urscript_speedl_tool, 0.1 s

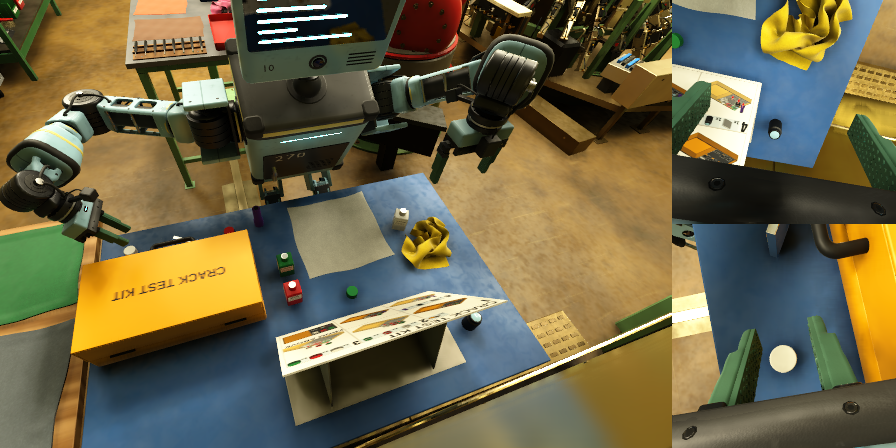R -504 720 488, 54 84 8, 30 -11 -95, 38. L 292 473 512, 0 100 0, 95 0 32, 110. Base. Camera 812, 5 80 60, 100 -6 0

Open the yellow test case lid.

speedl(in_tool([0.076, 0.028, 0.023, -0.50, -0.12, -0.30]), a=5) # right
rq_move(167) # right
speedl(in_tool([0.000, 0.000, 0.000, 0.00, 0.00, 0.00]), a=5) # left
rq_move(0) # left
set_base([0.000, 0.000, 0.00])
